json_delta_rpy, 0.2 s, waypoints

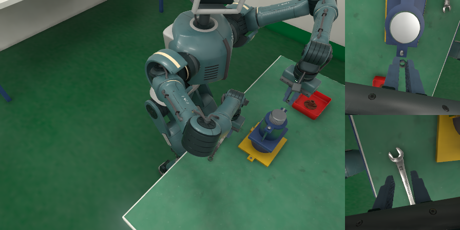R 266 -103 53, 1 0 -100, 99 13 1, 30. L 404 48 239, 0 0 -100, -99 11 0, 12. Base. Camera 488 -670 912, -41 45 -79, 74 68 0

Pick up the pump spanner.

{"right": {"position": {"x": -1.2, "y": 0.1, "z": -9.9}, "rotation": {"roll": 0.1, "pitch": 0.0, "yaw": 3.4}}, "left": {"position": {"x": 0.5, "y": 0.4, "z": 0.3}, "grip": 0.00}}
